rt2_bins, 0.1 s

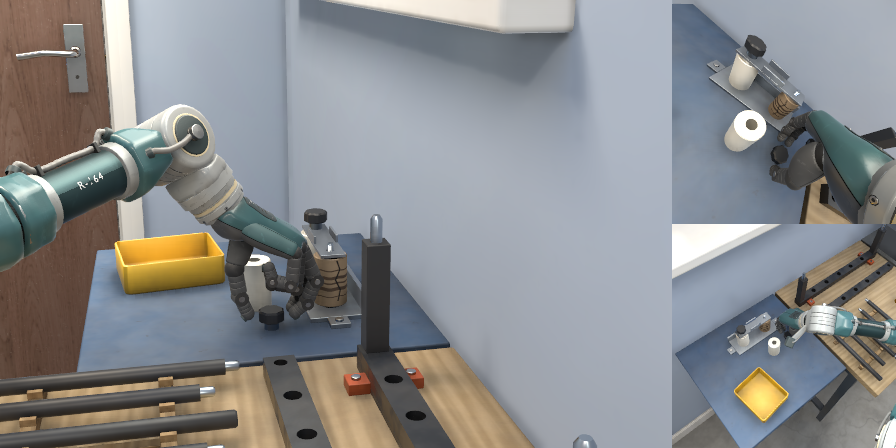R 442 -401 826, 0 0 -100, 95 -31 0, 38, tips 15 20 124, 24 73 125, 7 73 125, -10 41 64, -22 40 58. Base. Camera 10 -1204 1197, 52 80 -29, 84 -54 0

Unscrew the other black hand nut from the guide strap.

0 129 129 137 128 128 117 155 128 128 128 128 128 128 128 128 128 128 128 129 128 128 128 128 128 128
